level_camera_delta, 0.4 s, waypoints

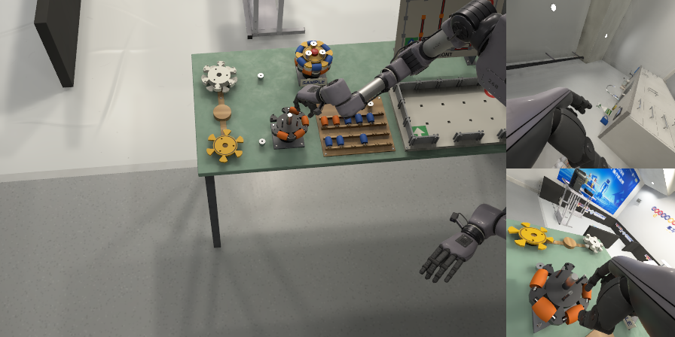R 209 1602 1202, 0 100 1, -72 -1 69, 19, tips 15 23 124, 23 70 126, 5 44 74, -11 40 66, -27 38 59. L 528 1461 534, -44 65 -62, 64 71 29, 96, tips 15 12 123, 26 -105 124, 5 -106 125, -16 -106 122, -40 -102 103. Base. Camera 2556, 1 86 51, 100 -1 0

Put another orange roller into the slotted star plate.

R573552540499439500501t500500500i500500500m500500499r500500500l500500499 L500500500500500500500 B500500500
